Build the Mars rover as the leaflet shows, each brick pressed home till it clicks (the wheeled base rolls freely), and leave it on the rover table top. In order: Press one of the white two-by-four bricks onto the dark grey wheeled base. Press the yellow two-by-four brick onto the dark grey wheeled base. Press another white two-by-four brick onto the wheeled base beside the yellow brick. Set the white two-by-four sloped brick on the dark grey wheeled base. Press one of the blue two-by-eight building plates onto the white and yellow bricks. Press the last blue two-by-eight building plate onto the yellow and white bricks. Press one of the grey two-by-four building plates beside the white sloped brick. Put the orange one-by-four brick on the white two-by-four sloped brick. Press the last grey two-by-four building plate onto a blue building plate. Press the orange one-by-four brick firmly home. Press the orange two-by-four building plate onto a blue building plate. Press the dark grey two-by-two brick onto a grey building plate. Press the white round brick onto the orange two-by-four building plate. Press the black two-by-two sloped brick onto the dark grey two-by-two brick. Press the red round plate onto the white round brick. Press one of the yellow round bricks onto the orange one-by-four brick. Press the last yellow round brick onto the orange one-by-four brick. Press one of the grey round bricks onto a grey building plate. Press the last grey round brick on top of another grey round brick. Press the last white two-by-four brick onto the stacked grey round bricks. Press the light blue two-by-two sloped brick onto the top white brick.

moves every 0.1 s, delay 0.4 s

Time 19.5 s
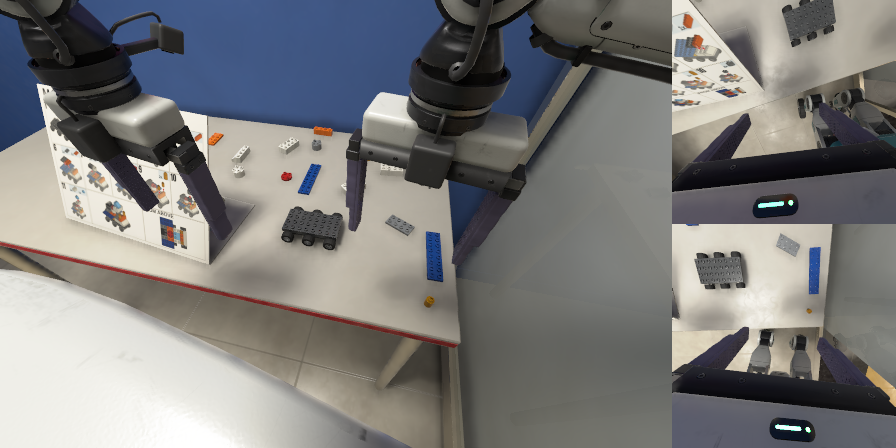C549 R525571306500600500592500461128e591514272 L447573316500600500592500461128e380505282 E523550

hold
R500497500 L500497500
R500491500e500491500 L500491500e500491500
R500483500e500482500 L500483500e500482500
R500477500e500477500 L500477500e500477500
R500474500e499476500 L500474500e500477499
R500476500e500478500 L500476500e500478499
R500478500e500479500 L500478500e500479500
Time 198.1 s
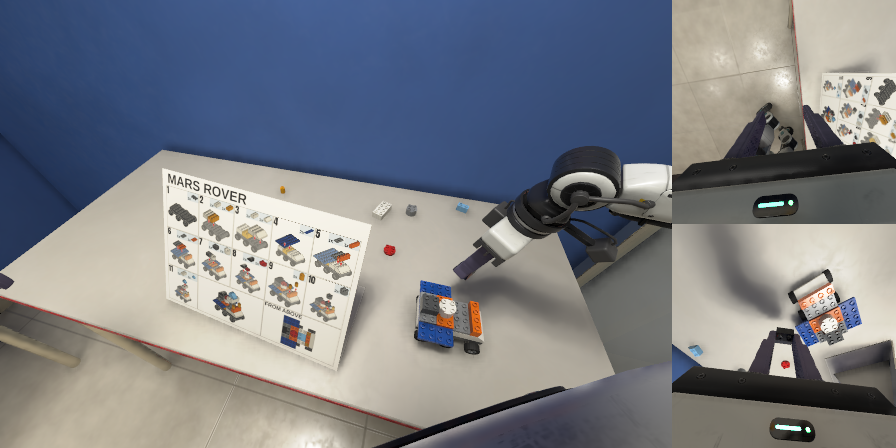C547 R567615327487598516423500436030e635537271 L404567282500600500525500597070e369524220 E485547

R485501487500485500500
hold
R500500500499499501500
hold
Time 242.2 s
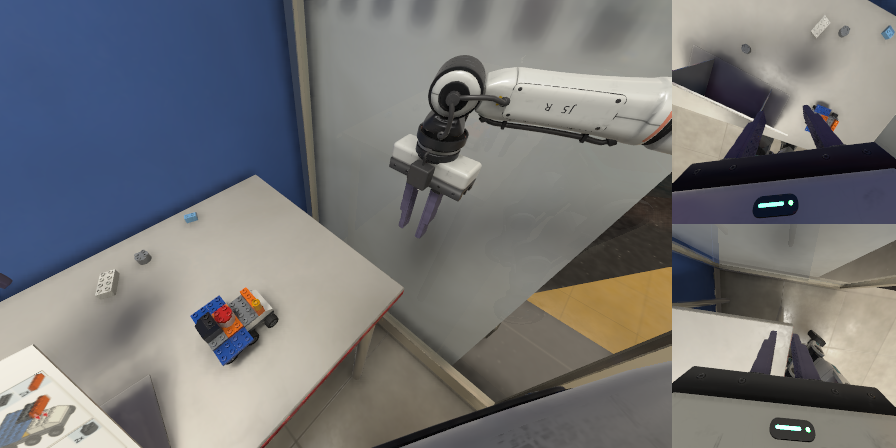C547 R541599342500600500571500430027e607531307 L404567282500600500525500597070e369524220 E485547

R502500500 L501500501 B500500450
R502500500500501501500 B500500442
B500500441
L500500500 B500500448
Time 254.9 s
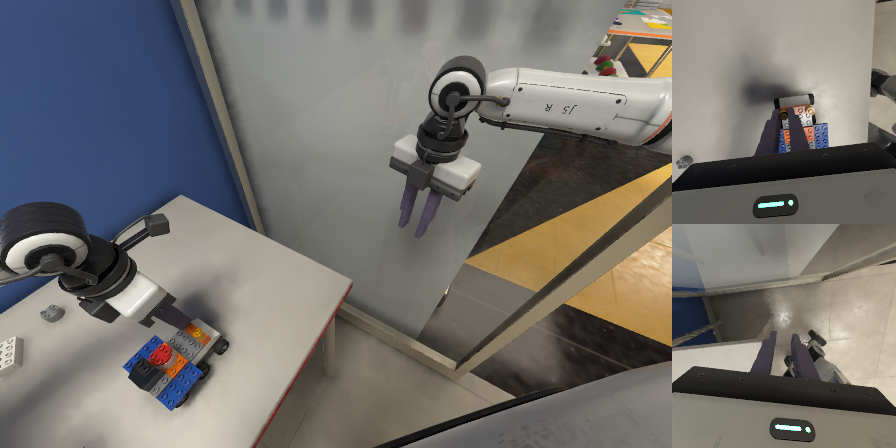C547 R540599342500600500571500429027e607531307 L430620303505599509587500451014e375543243 E485547

L500505500
L500506499
L500507499
hold
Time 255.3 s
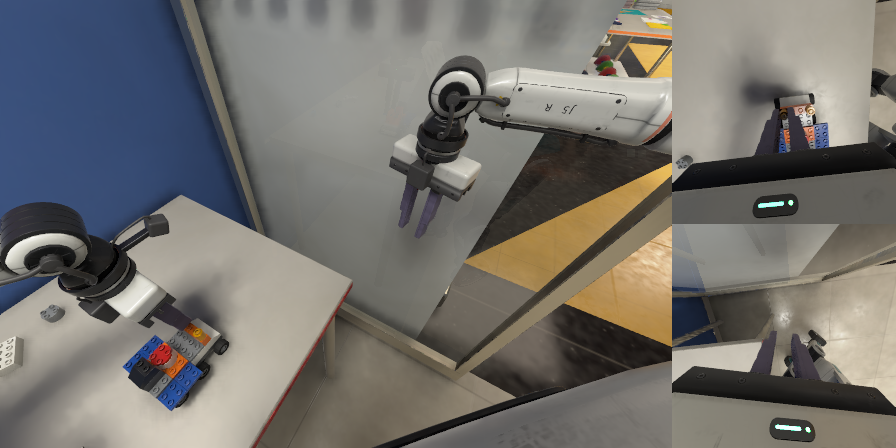C547 R540599342499600500571500429027e607531307 L430620303505599509587500451014e375543243 E485547

hold
hold
L499506498
hold
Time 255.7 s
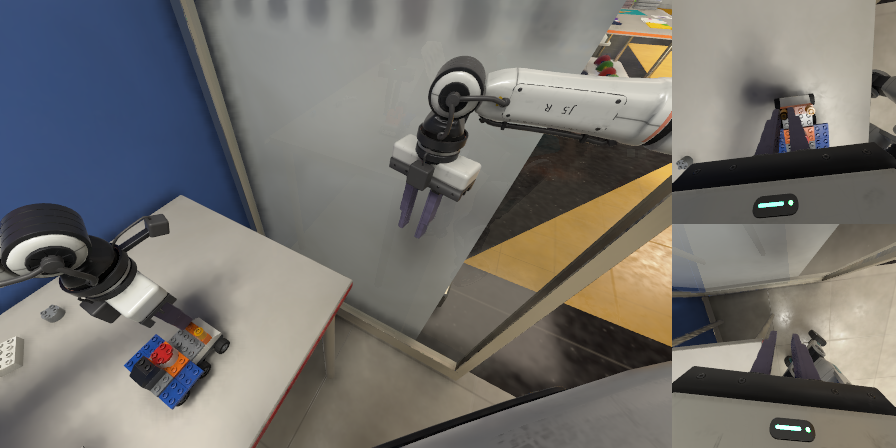C547 R540599342499600500571500429027e607531307 L430620303505599510587501451014e375543243 E485547

hold
hold
L500502499498500500500
L500499500497500500500
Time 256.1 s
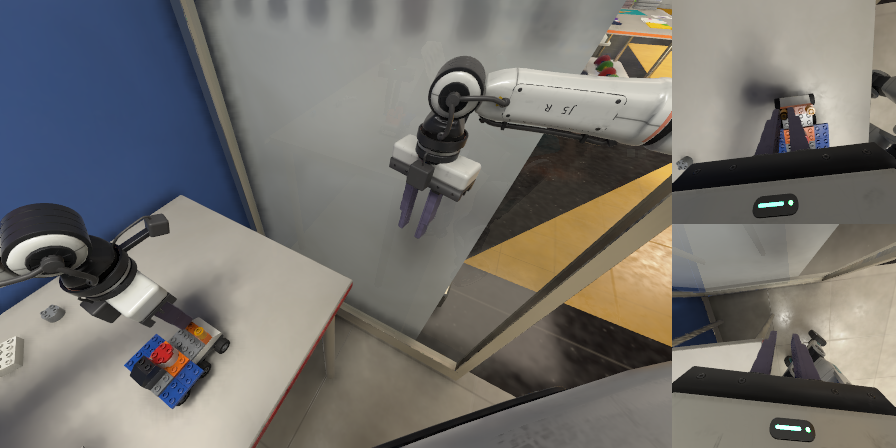C547 R540599342499600500571500429027e607531307 L430620303505599510587500451014e374543243 E485547

hold
hold
L501501500
L501503500
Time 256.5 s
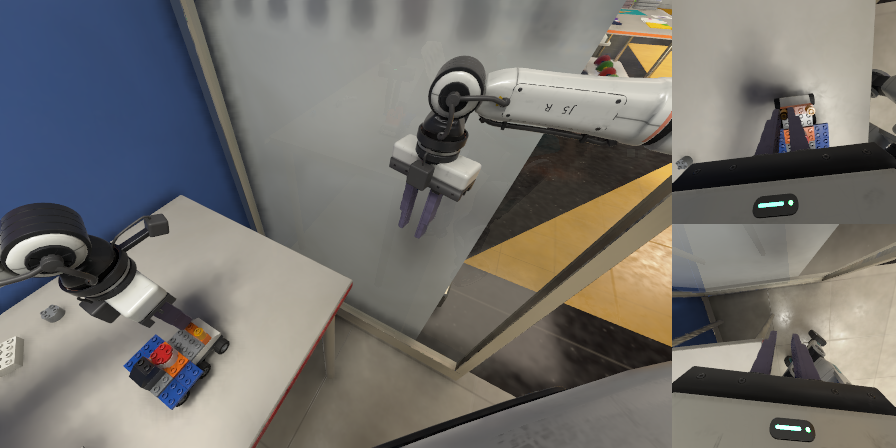C547 R540599342499600500571500429027e607531307 L430620303505599509587500451014e375543243 E485547

L500503500
hold
hold
hold
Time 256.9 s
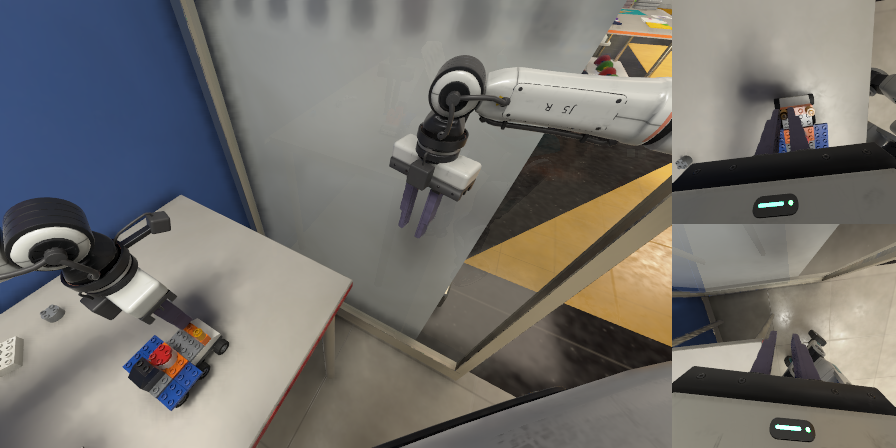C547 R540599342499600500571500429027e607531307 L430620303505600508587499451014e375543244 E485547

hold
L500501500
L500499500
L499499500
L499499499
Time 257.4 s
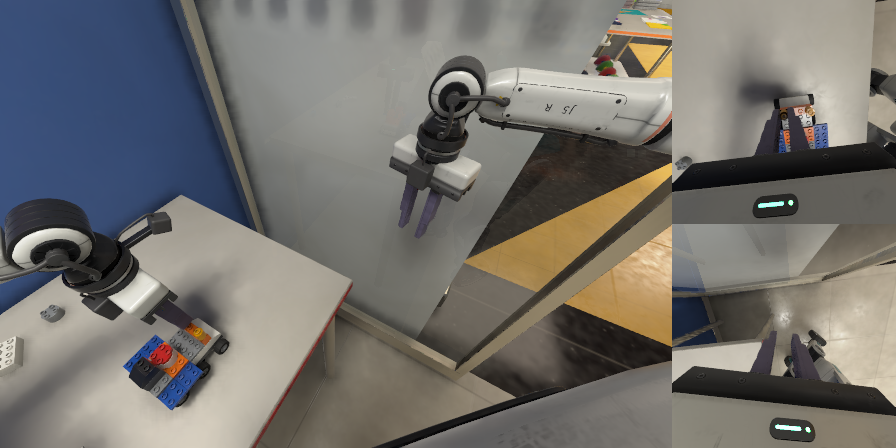C547 R540599342499600500571500429027e607531307 L430620303505600508587499451014e375543244 E485547

L500501499
L500503500
L500503500
hold
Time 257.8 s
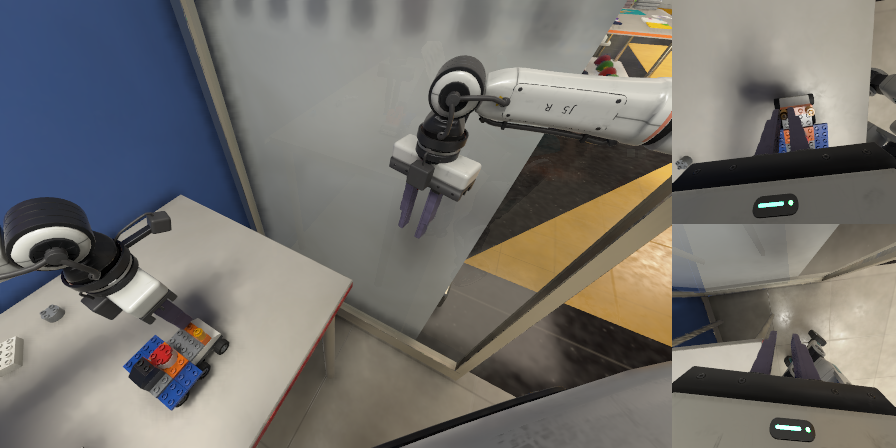C547 R540599342500600500571500429027e607531307 L430620303505600507587499451014e375543244 E485547

hold
hold
hold
L500503500
